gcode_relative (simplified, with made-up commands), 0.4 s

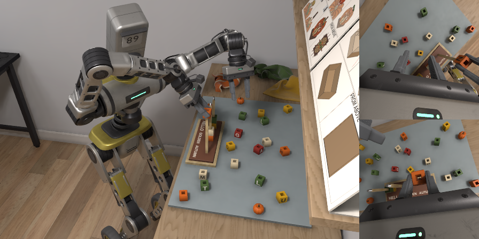R 359 142 240, 52 37 -77, 59 -81 0, 29. L 410 275 276, 34 -16 -93, -43 -90 0, 47. Base. Camera 1155 -653 1027, -62 51 -59, 66 75 -4

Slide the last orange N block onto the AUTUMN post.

T1 G91 G1 X0.3 Y-0.2 Z-49.3 A0.0 B0.0 C0.0 S0.0
